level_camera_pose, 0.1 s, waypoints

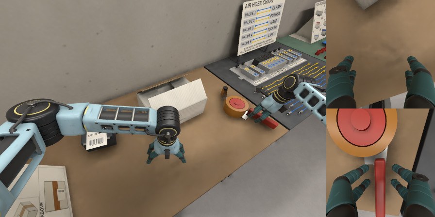R 453 556 446, -14 98 15, 74 0 67, 48, tips 19 -32 131, 19 32 131, -19 32 131, -19 -32 131. L 11 543 232, 0 100 0, 100 0 3, 112, tips 18 66 131, 19 -66 131, -19 -66 131, -19 67 131. Base. Head 0 49. Camera 588, 0 75 66, 100 0 0
R613639362486598515574500567048t500500500i500500500m500500500r500500500 L503636308500600500600500503112t500500500i500500500m500500500r500500500 B500500500 E500500

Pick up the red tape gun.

R613639362486598516574500567023t500513500i500487500m500488500r500513500 Lt500500501i500501499m500500501 B500501499 E495499
